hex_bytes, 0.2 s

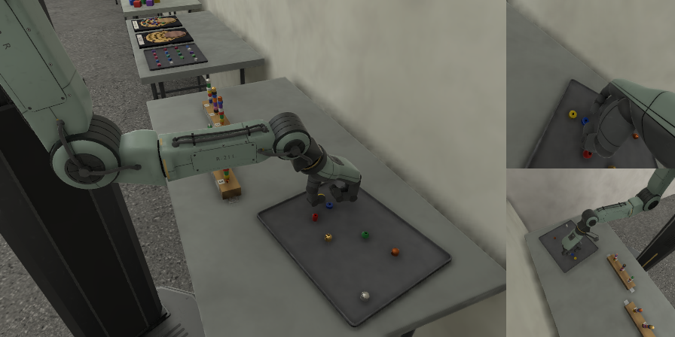R 168 566 601, 2 100 1, 94 -2 35, 13, tips 23 34 129, 23 79 131, 8 53 90, -13 48 79. Base. Camera 594, -2 61 79, 100 3 0

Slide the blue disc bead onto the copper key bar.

7FD82487E800800800F137FF84280080D7B1801800800800800800800800800800
